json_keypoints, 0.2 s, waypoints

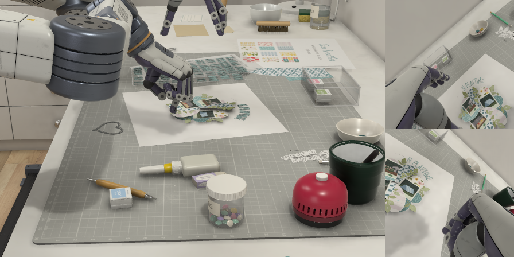R 511 94 808, 0 0 -100, 100 0 0, 0, tips 21 44 80, 17 48 125, 6 44 75, -10 41 66, -22 38 60. L 556 239 924, 0 0 -100, -100 0 0, 96, tips 15 12 123, 21 -106 124, 4 -106 125, -13 -107 122, -28 -104 102. Camera 525 -983 1239, 2 91 -40, 100 -3 -1
{"right": {"points": [511.6, 94.3, 927.5, 501.2, 94.1, 807.6, 521.2, 94.1, 807.5], "thumb": [21.0, 43.9, 80.4], "index": [17.5, 48.3, 124.7], "middle": [6.1, 43.6, 74.6], "ring": [-9.5, 40.5, 66.4], "little": [-22.0, 38.5, 60.0]}, "left": {"points": [555.8, 238.9, 1044.1, 497.8, 238.8, 924.1, 613.8, 239.0, 924.1], "thumb": [15.0, 12.0, 123.1], "index": [21.1, -105.6, 124.2], "middle": [4.0, -106.2, 125.3], "ring": [-12.6, -106.9, 121.5], "little": [-28.2, -104.4, 102.2]}}

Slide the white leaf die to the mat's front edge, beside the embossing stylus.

{"right": {"points": [565.6, 68.6, 928.5, 555.6, 68.5, 808.5, 575.6, 68.5, 808.5], "thumb": [21.6, 44.7, 80.8], "index": [17.4, 48.3, 125.0], "middle": [6.1, 43.4, 74.9], "ring": [-9.5, 40.5, 66.3], "little": [-21.9, 38.4, 60.1]}, "left": {"points": [555.9, 238.9, 1043.8, 497.8, 238.9, 923.9, 613.8, 239.0, 923.8]}}
